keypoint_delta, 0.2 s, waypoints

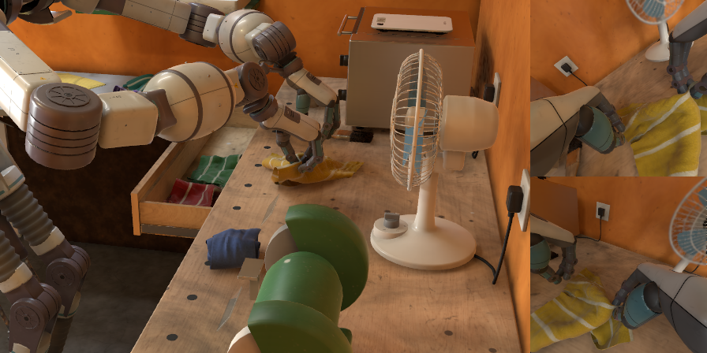R 81 687 1580, 3 95 32, 99 1 -13, 0, tips 21 51 152, 30 69 154, 6 68 153. L 133 691 1747, 1 100 -1, -96 1 27, 0, tips 21 -47 153, 30 -68 155, 6 -67 154. Base. Camera 1614, 0 42 91, 100 -1 0

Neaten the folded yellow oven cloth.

R500500500495500501504500499t502509497i499492497m500499499 L500503496495500502505500499t500502500i500497500m500496500 B500500500
